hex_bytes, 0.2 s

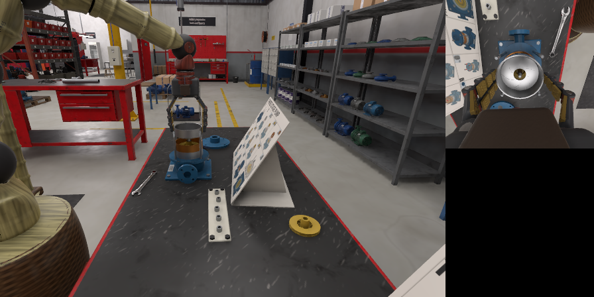R -127 260 883, 1 100 0, -100 1 -7, 104. Camera 435, 0 36 93, 100 -1 0

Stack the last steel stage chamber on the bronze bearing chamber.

7FE8008B6800800800413
